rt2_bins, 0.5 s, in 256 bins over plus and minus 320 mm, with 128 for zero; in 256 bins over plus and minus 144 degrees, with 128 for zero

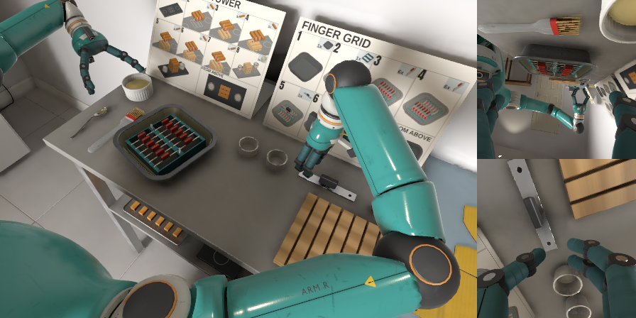R 514 -397 72, 0 2 -100, -87 50 1, 26, tips 0 -22 145, 12 21 147, -12 21 147. L 604 164 123, -41 -77 -49, 90 -44 -5, 126, tips 0 75 146, 12 -73 146, -12 -73 146. Camera 68 -328 594, 61 15 -78, 29 -96 4

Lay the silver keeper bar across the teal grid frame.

0 132 107 126 128 128 140 204 128 128 128 128 128 128 128 128 128 128 128 128 128 128 128 0 128 128 128 128 128 128 128 128 128
